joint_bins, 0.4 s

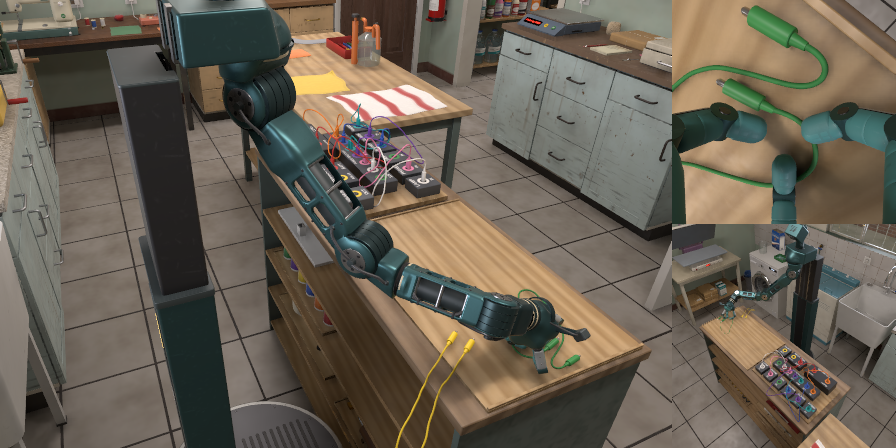R joints 55 36 53 63 -65 106, 521 -370 895, 42 11 -90, -90 -6 -42, 28, tips 0 -23 137, 20 11 136, -19 11 137. Torso joints 735. Base. Camera -186 -933 1717, 35 76 -54, 91 -40 1

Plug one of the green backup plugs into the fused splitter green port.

127 125 134 127 128 131 49 128 128 128 128 128 128 128 128 128 128 128 128 128
